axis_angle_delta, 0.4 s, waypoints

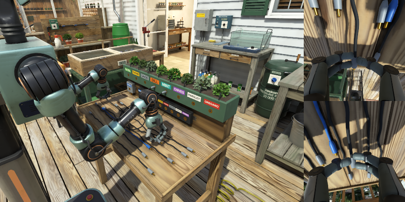R 468 -263 39, 7 -21 -98, 99 -8 9, 5, tips 0 -15 131, 12 5 132, -12 9 131. L 476 361 40, 6 20 -98, -100 -1 -6, 5, tips 0 12 129, 12 -9 130, -12 -11 131. Base. Camera 13 -790 629, 55 69 -47, 77 -63 -3

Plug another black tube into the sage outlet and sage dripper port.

right position: 0.0 0.1 0.4; rotation: -0.86 0.45 -0.23 0.1; gripper: 0.0; thumb: 0.0 2.7 -2.1; index: 0.0 -2.3 -1.8; middle: 0.0 -2.2 -1.4
left position: -0.1 -0.1 0.2; rotation: -0.06 0.20 0.98 0.5; gripper: 0.0; thumb: 0.0 -1.7 -1.2; index: 0.0 1.3 -0.8; middle: 0.0 1.6 -0.9
base: 0.0 0.0 0.0
